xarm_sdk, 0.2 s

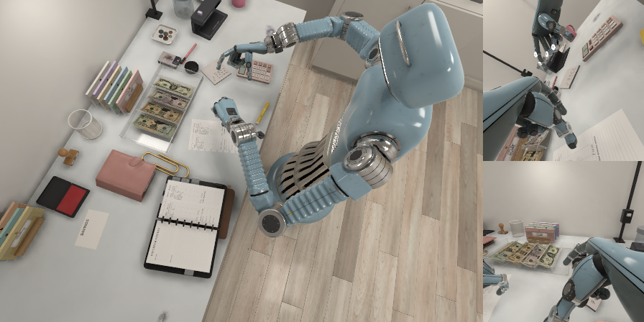R 561 -143 869, 0 62 -79, 100 0 0, 73, tips 17 22 126, 16 155 128, 7 69 82, -10 63 72, -21 61 63. L 546 32 809, 27 8 -96, -50 86 -7, 23, tips 16 -55 128, 16 -119 127, 7 -70 82, -9 -63 72, -20 -60 62. Camera 392 504 1700, 2 -33 -94, -94 -32 9
right.set_servo_cartesian([561.1, -143.5, 869.3, 179.9, -38.2, 90.2])
right.set_gripper_position(577)
right.move_thumb(16.7, 22.3, 126.3)
right.move_index(16.4, 155.2, 127.7)
right.move_middle(6.7, 68.9, 81.5)
right.move_ring(-9.5, 62.6, 72.2)
right.move_little(-20.8, 60.7, 63.1)
left.set_servo_cartesian([546.4, 32.2, 809.4, -175.9, 16.0, -148.6])
left.set_gripper_position(184)
left.move_thumb(16.3, -54.8, 127.9)
left.move_index(16.1, -119.4, 127.2)
left.move_middle(6.7, -69.9, 81.6)
left.move_ring(-9.2, -62.9, 71.5)
left.move_little(-20.2, -60.4, 62.4)

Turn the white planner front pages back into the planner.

right.set_servo_cartesian([561.2, -143.4, 868.5, 179.9, -38.2, 90.2])
right.set_gripper_position(576)
right.move_thumb(16.1, 23.0, 126.2)
right.move_index(17.0, 155.0, 127.7)
right.move_middle(6.7, 68.9, 81.4)
right.move_ring(-9.6, 62.5, 72.1)
right.move_little(-20.1, 61.4, 63.4)
left.set_servo_cartesian([546.3, 32.1, 808.6, -175.9, 16.0, -148.6])
left.set_gripper_position(165)
left.move_thumb(16.5, -56.1, 127.8)
left.move_index(17.0, -117.7, 127.2)
left.move_middle(6.7, -68.9, 77.6)
left.move_ring(-9.2, -62.9, 68.5)
left.move_little(-20.2, -60.4, 59.4)
